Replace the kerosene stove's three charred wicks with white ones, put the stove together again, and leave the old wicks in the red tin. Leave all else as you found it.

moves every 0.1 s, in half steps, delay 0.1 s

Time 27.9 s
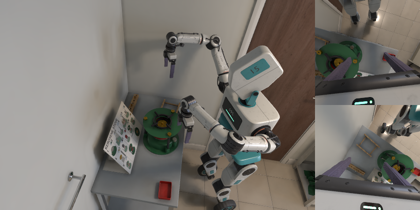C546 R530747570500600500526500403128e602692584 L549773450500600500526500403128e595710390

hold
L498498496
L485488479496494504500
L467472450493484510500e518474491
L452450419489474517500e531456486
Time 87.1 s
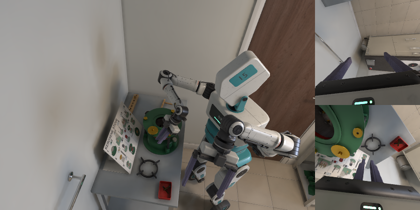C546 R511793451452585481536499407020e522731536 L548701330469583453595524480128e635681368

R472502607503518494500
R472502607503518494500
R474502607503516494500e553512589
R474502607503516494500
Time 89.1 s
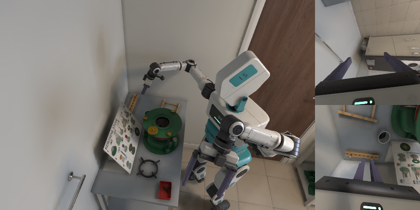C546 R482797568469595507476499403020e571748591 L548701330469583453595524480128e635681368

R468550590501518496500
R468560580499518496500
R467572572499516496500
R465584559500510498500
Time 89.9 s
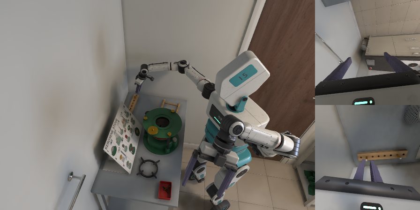C546 R468825599477597511457500410020e557746585 L548701330469583453595524480128e635681368

R489536504
R496518499
R498506498
hold
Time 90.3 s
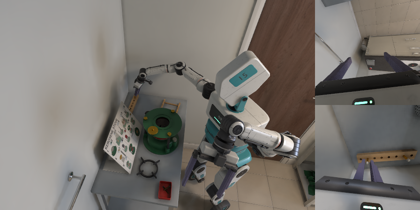C546 R466834601477597511456500410020e553747582 L548701330469583453595524480128e635681368

hold
hold
R498500502
R494504501
R494514501
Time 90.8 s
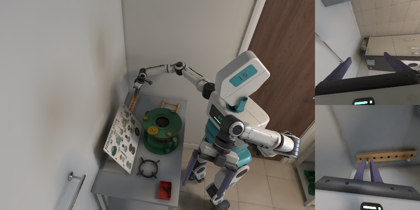C546 R465834601476596511456500410020e552747582 L548701330469583453595524480128e635681368

R493522503
R493524503
R493522503e482500487
R496514501
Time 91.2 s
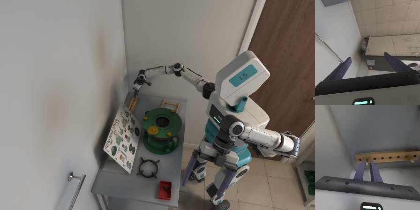C546 R464839601477597511456500410020e549748580 L548701330469583453595524480128e635681368

hold
hold
R500500500500500500480
hold
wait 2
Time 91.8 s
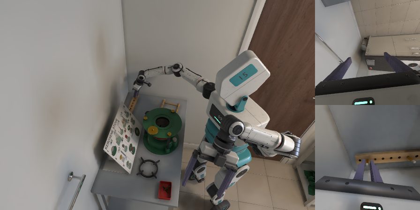C546 R464840602477597512456500410020e548748578 L548701330469583453595524480128e635680368

hold
hold
hold
R500500500
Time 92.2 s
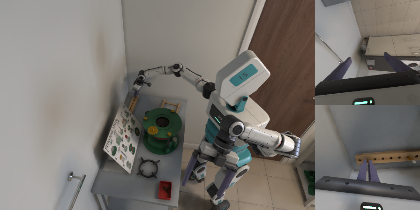C546 R464840602477597512456500410008e548748578 L548701330469583453595524480128e635680368

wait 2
R500486500
R500468500
R500444500
R500422500
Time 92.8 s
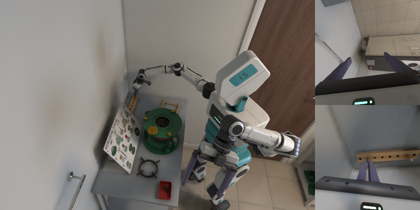C546 R464835601477597512456500410008e549747579 L548701330469583453595524480128e635680368

R500404498500496498500
R503396494500492498500
R506394487500482500500
R512396475500470500500
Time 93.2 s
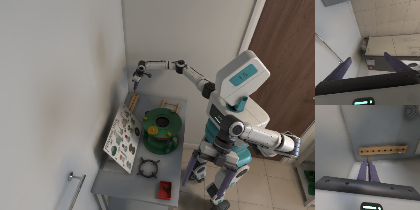C546 R464814600476597510460500408008e554744583 L548701330469583453595524480128e635680368

R520402461500456498500
R524410445500442498500
R531424428500434500500e521508511
R541438417498432500500e521510509
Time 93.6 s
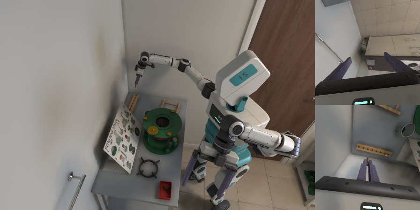C546 R468793591474596502495501400008e559743586 L548701330469583453595524480128e635680368

R546452408498434498500e517510509
R547464402498438498500e513506506
R550478398498442498500e511508506 Le500498500
R552488397498446498500e512506504
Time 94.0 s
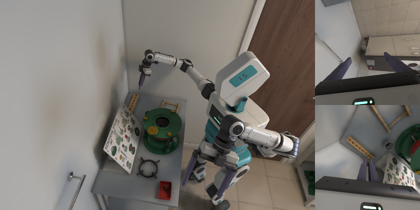C546 R478783571476596490542501409008e563745588 L548701330469583453595524480128e635681368

R552494397498448498500e506504501
R554500397498450498500e502504500
R554502397498450498500
R554502397498450498500
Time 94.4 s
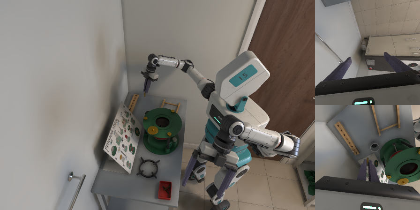C546 R490782549482597482572501431008e565747589 L548701330469583453595524480128e635681368

R554502395498450498500
R554502397498450498500
R554502397498448498500
R556502399498448498500
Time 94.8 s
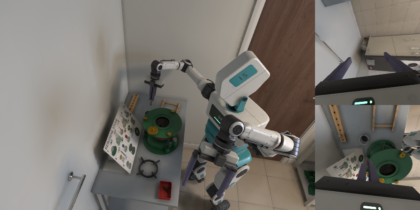C546 R501782527490597477593501462008e562745588 L548701330469583453595524480128e635681368

R556500399498450500500
R553500401496452499500
R553504405498456498500
R550510408498460498500e458470467
